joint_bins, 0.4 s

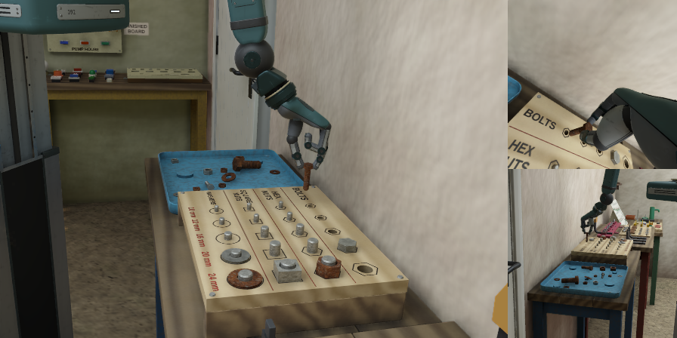R joints -14 62 107 -28 -8, 582 140 170, 6 -8 -100, 94 35 3, 6, tips 16 32 124, 15 62 125, 6 44 63. Torso joints 906. Base. Camera 817 -826 486, -32 89 -32, 93 36 5

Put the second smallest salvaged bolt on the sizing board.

142 138 103 143 114 0 128 128 128 128 128 128 128 128 128 128 128 128 128
